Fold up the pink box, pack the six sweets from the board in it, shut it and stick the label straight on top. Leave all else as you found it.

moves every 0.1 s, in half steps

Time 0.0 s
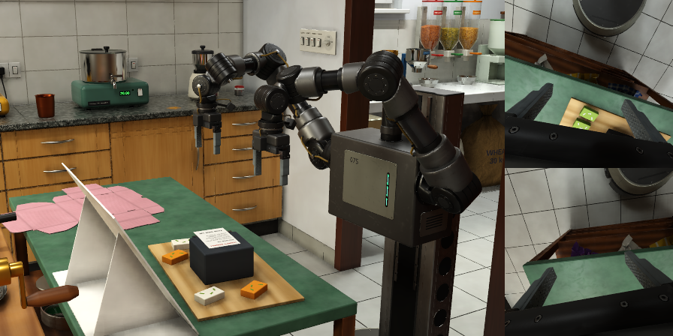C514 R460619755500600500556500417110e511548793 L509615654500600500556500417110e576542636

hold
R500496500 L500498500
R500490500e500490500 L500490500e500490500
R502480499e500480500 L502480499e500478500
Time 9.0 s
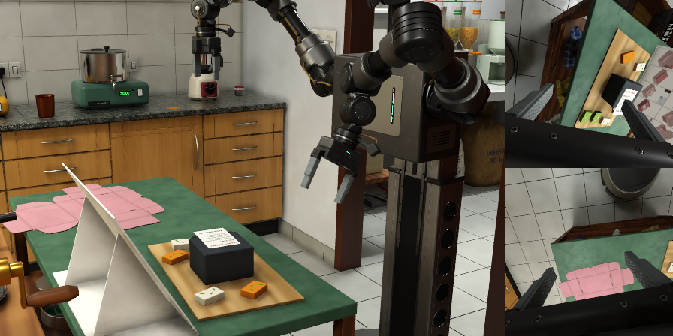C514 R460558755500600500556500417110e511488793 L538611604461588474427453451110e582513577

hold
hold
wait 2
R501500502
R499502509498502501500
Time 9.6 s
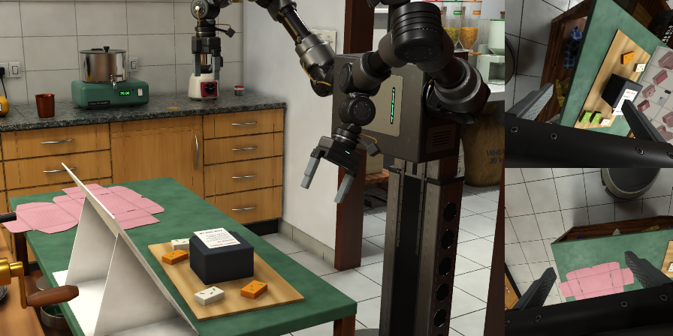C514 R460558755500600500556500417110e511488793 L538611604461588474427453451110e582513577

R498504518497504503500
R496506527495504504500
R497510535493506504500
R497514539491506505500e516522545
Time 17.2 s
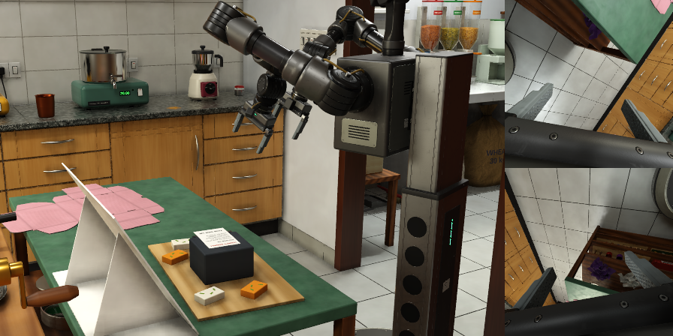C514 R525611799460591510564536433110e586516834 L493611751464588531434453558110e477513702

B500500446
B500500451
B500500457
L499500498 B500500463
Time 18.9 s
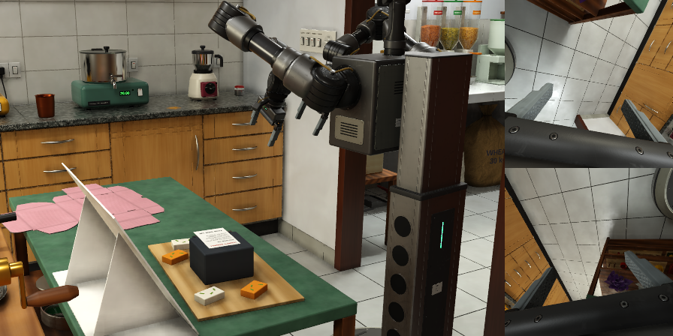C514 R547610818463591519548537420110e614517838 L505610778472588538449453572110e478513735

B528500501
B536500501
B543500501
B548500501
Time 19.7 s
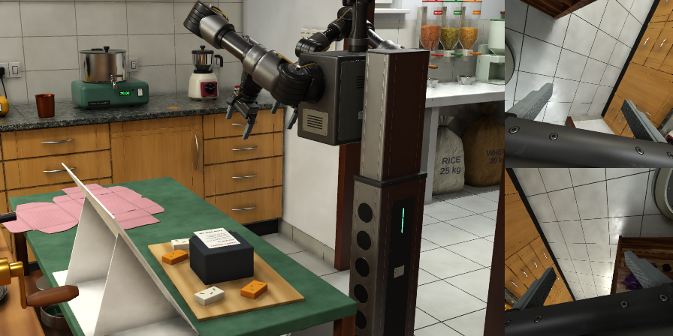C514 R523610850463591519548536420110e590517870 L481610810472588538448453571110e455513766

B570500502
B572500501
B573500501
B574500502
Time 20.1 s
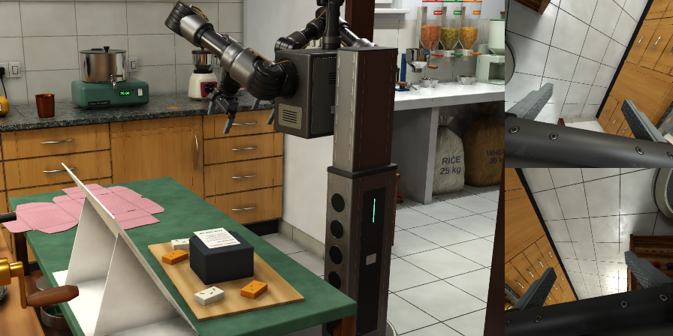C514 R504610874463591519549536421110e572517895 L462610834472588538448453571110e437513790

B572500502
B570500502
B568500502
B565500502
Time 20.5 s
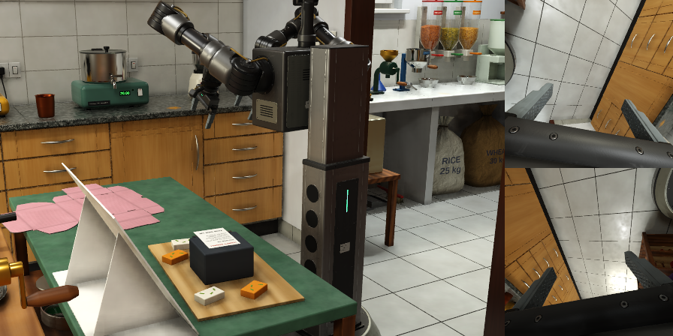C514 R486611898463591518549536421110e553517919 L444611858472588538448453571110e419513813

B561500502
B556500501
B551500501
B544500501
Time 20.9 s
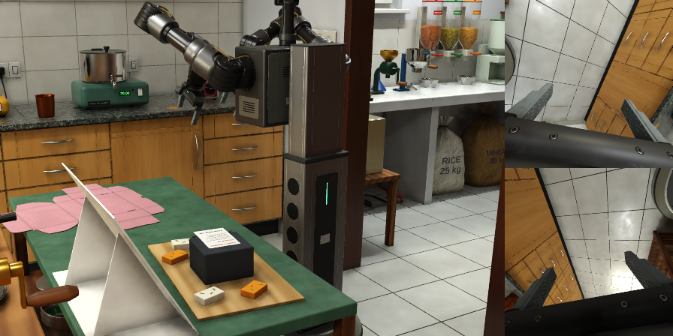C514 R471611918463591518550536421110e538517939 L429611877472588537447453571110e404513832

B538500501
B530500501
B523500501
B515500500
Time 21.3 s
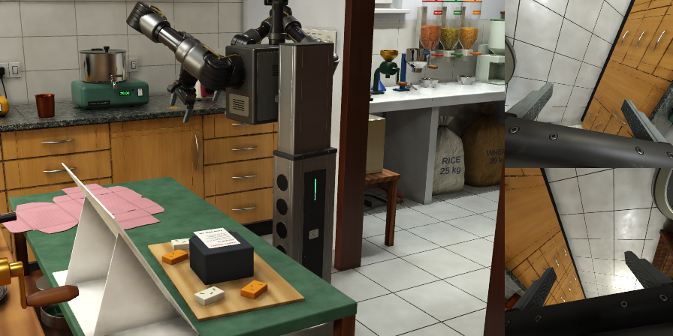C514 R462611928462591518550536421110e529517950 L421611888472588537447453571110e396513843

B508500500
B502500502
B500500507
B499500515
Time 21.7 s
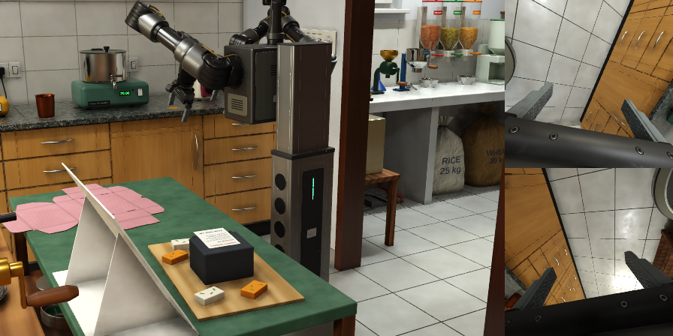C514 R460610929462591518550536422110e527517951 L419610888471588537446453570110e394513843

B500500523
R497500499 B500500530
L497500499 B500500537
B500500544
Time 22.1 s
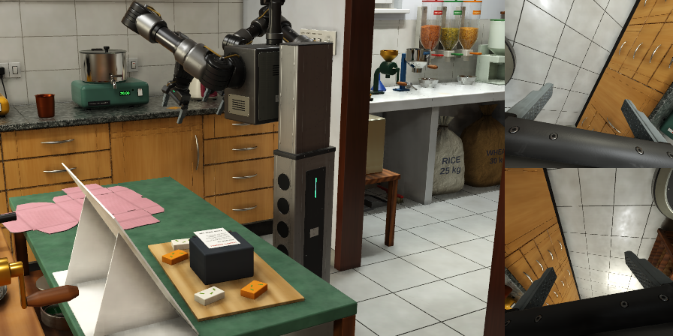C514 R451611923461591514557536426110e516517951 L414611879468588534441453565110e393513832

R499498496 L501500496 B500500550
B500500557
L499500498 B500500563
B500500566
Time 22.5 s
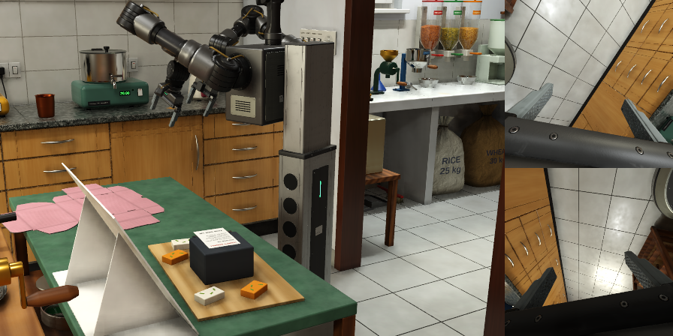C514 R435610909459591508568536437110e495516947 L406611859463588529431453555110e393513810

B500500571
B500500575
B500500578
R499500498 L499500498 B500500581
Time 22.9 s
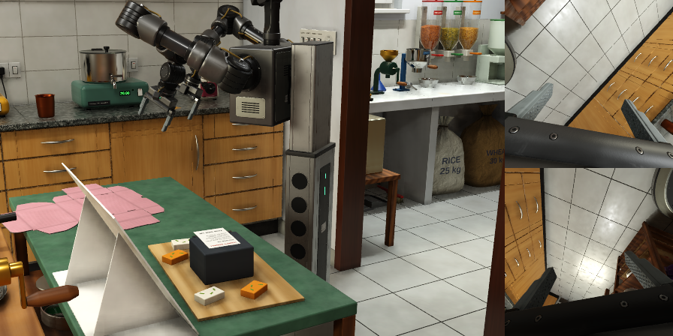C514 R419610887458591498581536453110e468516937 L401610832457588520420453538110e399513781

B500500583
B500500584
B500500585
B500500586
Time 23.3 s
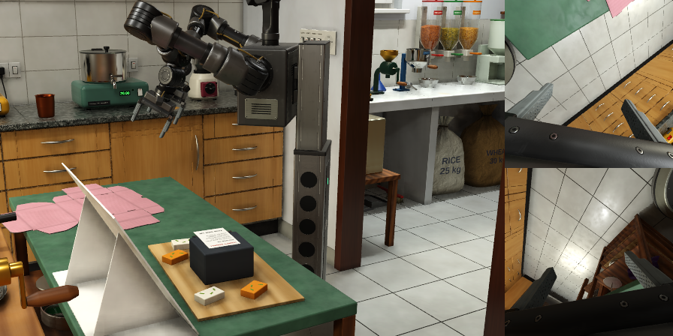C514 R406611858460591488590536475110e441517919 L402611800454588509413453517110e413513750

B500500586
B500500584
B500500581
B500500579
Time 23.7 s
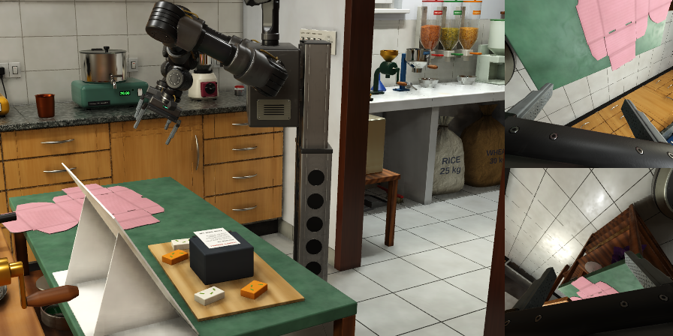C514 R401611827464591479593536498110e420517894 L412611770453588497412453495110e435513724

B500500575
B500500571
B500500567
B500500562
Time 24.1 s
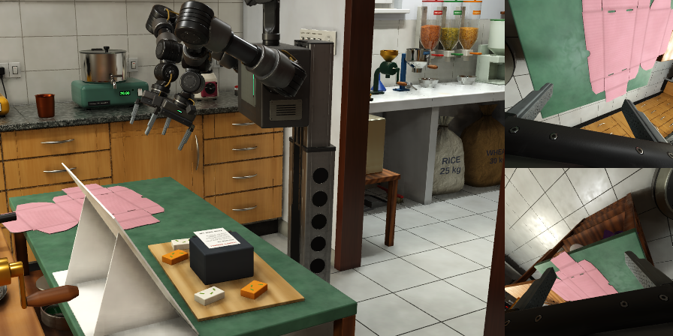C514 R403611800470591472592536518110e407517870 L425611747455588487415453476110e458513707

B500500557
R501500502 B500500551
R499500503 B500500544
L499500503 B500500538
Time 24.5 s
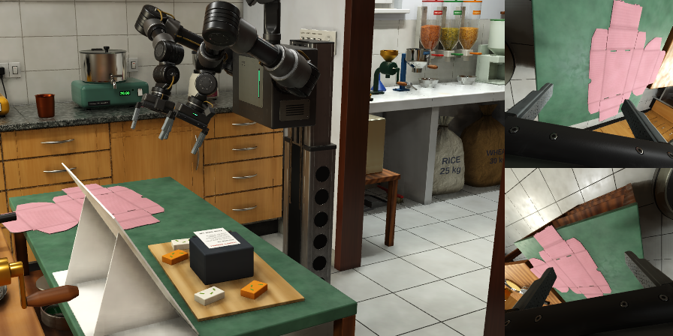C514 R408611781474591467588536532110e401517851 L438611732457588480420453463110e477513698

R499500503 B500500530
B500500523
L499498503 B500500516
R499500503 B500500509
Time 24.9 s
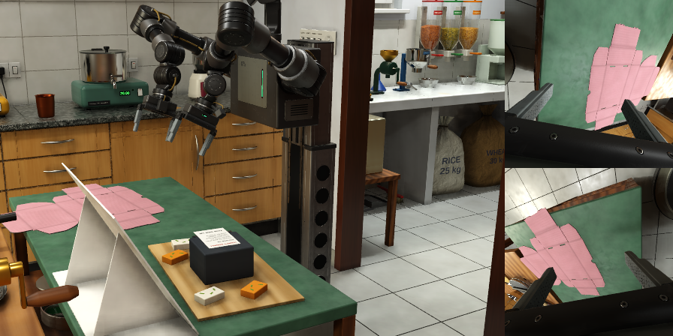C514 R411611772477591465585536538110e399517842 L445611726459588477423453458110e486513695

hold
hold
hold
hold
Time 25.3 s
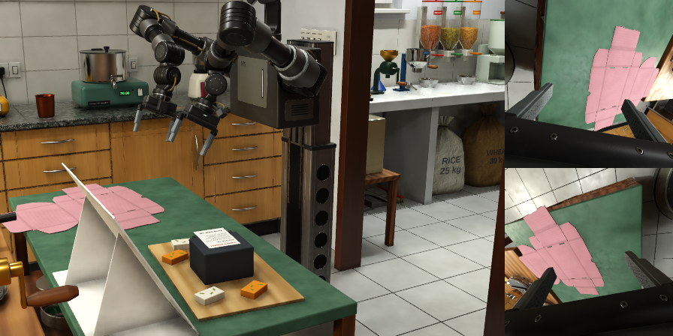C514 R411611772477591465585536539110e399517841 L445610726459588477423453457110e486513695

R502498499
hold
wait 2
R500504500 L500504500
R500516500e500516500 L500516500e500516500
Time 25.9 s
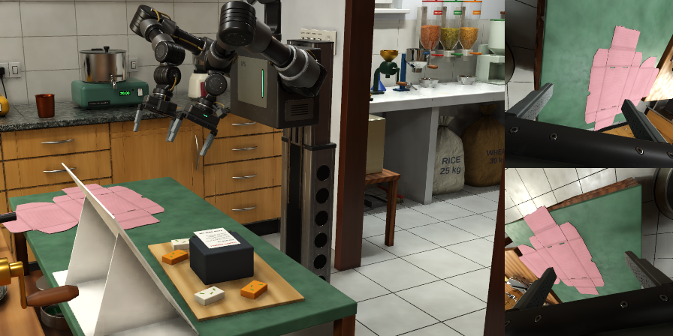C514 R411611772477591465585536539110e399517841 L445611726459588477423453457110e486513695

R500532500e500534500 L500532500e500532500
R500548500e499548498 L500548500e498548501
R500556500e497552497 L500556500e494554500
R500552500e499550498 L500552500e496550499
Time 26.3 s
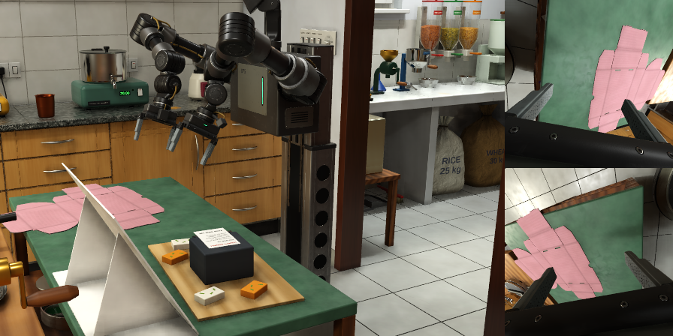C514 R411620772477591465585536539110e398526841 L446620726459588477423453457110e485522695

R500542500e500544500 L500542500e500544500
R500540500e501542502 L500540500e502542499
R501544502e500544500 L503544501e500544500
R500538500e501540502 L500538500e504538501
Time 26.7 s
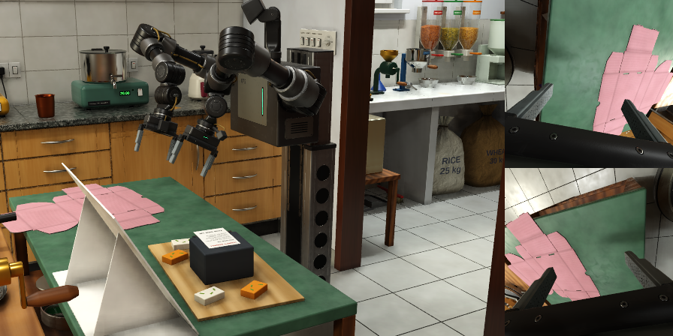C514 R411629772477591465585536539110e398535841 L446629726459588477423453457110e485532695

R500522500e503526503 L500522500e509524501
hold
hold
hold
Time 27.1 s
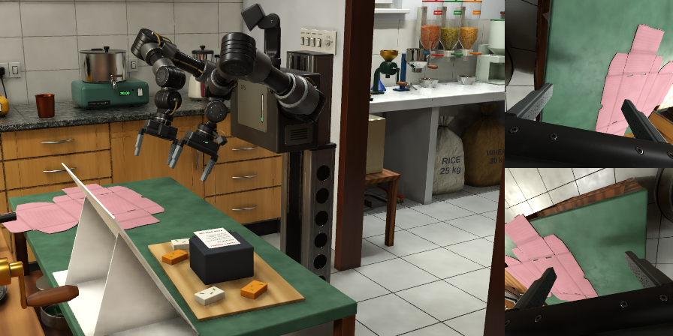C514 R411631772477591465585536539110e399538842 L446631726459588477423453457110e487534695

hold
hold
B501500500
B510500500
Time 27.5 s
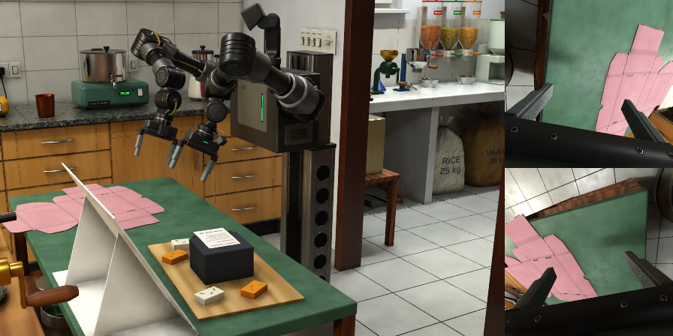C514 R411632772477591465585536539110e399538841 L445632726459588477423453457110e486534695

B524500500
B536500500
B537500500
L495504498 B528500500
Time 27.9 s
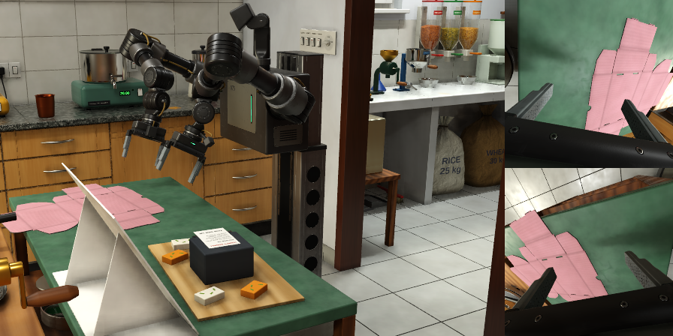C514 R399632766477591465585536539110e388538835 L434632719459588477423453457110e475534689

hold
hold
hold
hold
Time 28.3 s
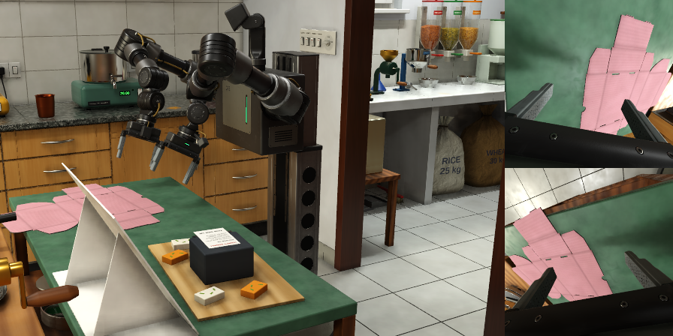C514 R397632764477591465585536539110e385538834 L432632718459588477423453457110e472534687

hold
hold
hold
hold
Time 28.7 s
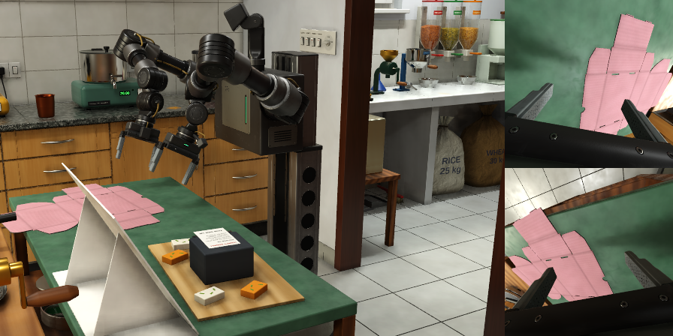C514 R397632764477591465585536539110e385538834 L431632718459588477423453457110e472535687

hold
hold
R475514471499500492500 L484514510507496489460
R455524444497500486500 L473524520516494478460
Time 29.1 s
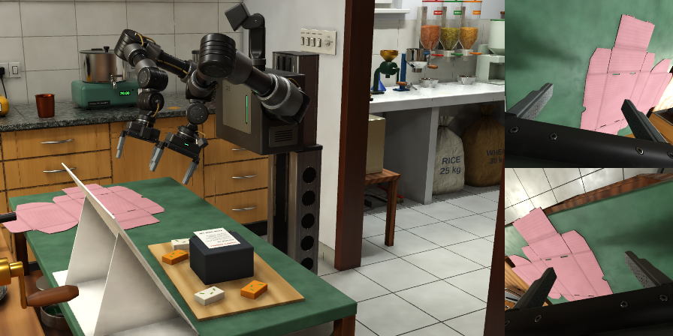C514 R396632763478591465585535539110e384540834 L431633719461590478422455456110e472535687

R442530431496500482500 L467530526519492470460
R440530430496500482500 L467530526519492470460
R442528429494500483500e492548475 L467528526520492472460
R444528428494500483500e497548467 L467528528520492472460
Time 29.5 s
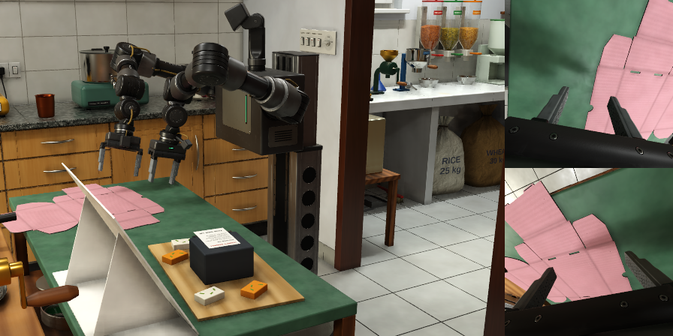C514 R384638748490592463589525538110e381551831 L424639724482598489418479447056e467542688

R446528428494500483500e503548459 L469528526520492472460
R444528428496500482460e508552451 L471526525517492475460
R442528429496502482500e516552442 L480516515511494483500
R447528432494502483500e524550435
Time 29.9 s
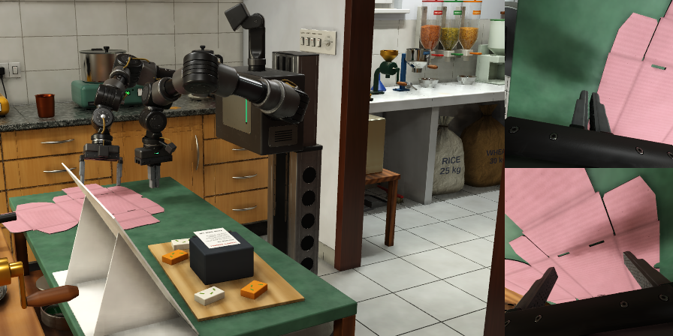C514 R372644734502592461592514537099e383561820 L418644729500600500419500441000e460548692

R453522438494500483500e530552433
R463518447495500485500 L503498501
R471516459497500484500
R476514468497500484500
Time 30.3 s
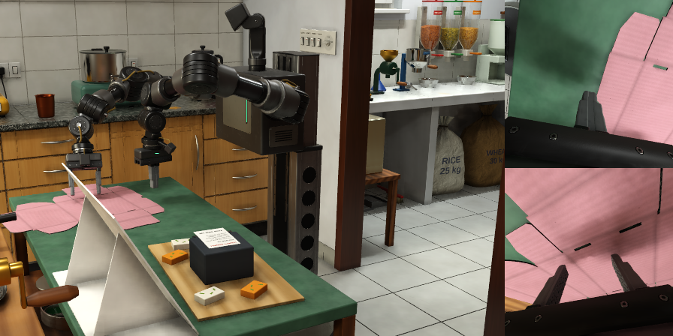C514 R364649723513590458593503537070e390571806 L418644729500600500419500441000e460548692

R487504481497502491500
R496500493497502497500
hold
hold
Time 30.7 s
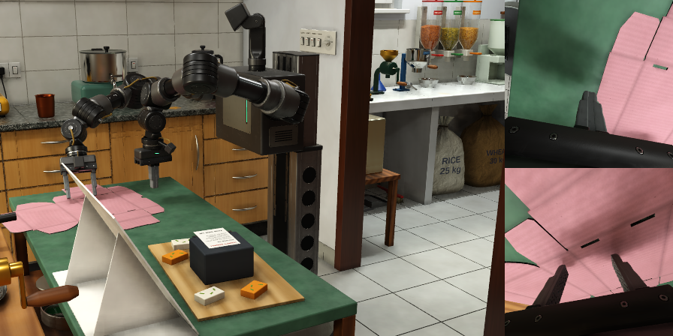C514 R362649721517588456593500536070e393576802 L418644729500600500419500441000e460548692

hold
R499502498
R502506499
R502510499
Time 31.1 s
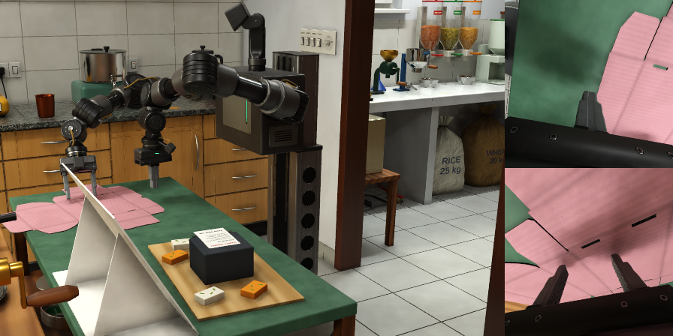C514 R362650721517588456593500536070e393576802 L418644729500600500419500441000e460548692

R500512500
R500512500
R501512502
R500500500
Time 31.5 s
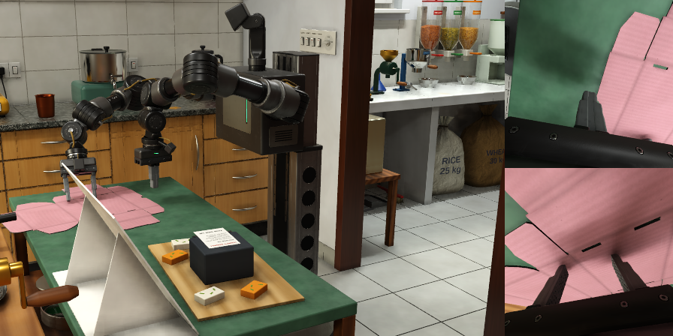C514 R362651721517588456593500536070e393577802 L418643729500600500419500441000e460548692

hold
hold
hold
hold
hold
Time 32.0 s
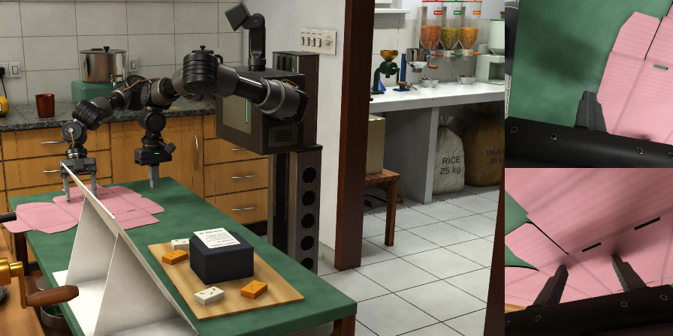C514 R362651721517588456593500536070e393577802 L418644729500600500419500441000e460548692

R503504501 L499532498500494500500
R503510501 L501560496500488500500
R500514500 L500556494500490500500
R500518500 L496530493
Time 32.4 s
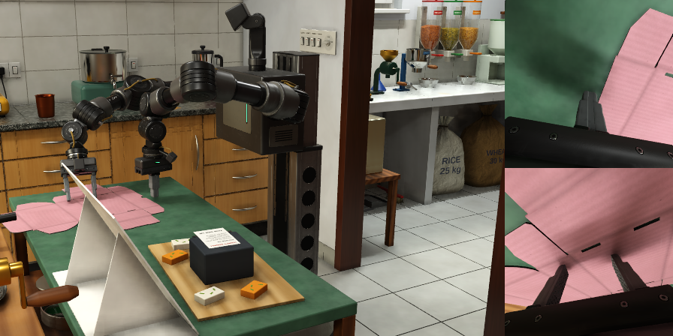C514 R362651721517588456593500536070e393577802 L418652728500600500423500436000e458554691

L491512493500498500500
L486506490
L486502490
L489500493
